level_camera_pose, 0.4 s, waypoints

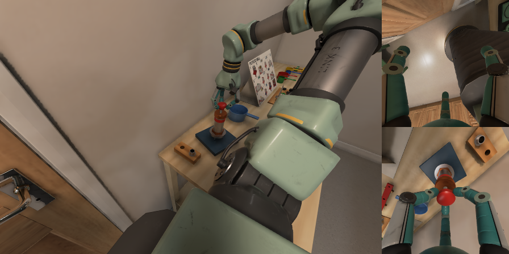R 135 333 527, -4 100 5, -87 -5 50, 34, tips 0 -24 146, 22 13 146, -22 13 146. L -294 329 -67, 0 100 0, 52 0 85, 142, tips 0 82 147, 71 -41 147, -71 -41 147. Base. Head -59 41. Camera 550, 0 66 75, 100 0 0
R534583382496600505413495550034t500500500i500500500m500500500 L427582233500600500552500585142t500500500i500500500m500500500 B500500500 E500500

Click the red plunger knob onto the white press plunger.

R534574381497600508409494542066t500481500i516509500m485509500 L427582234
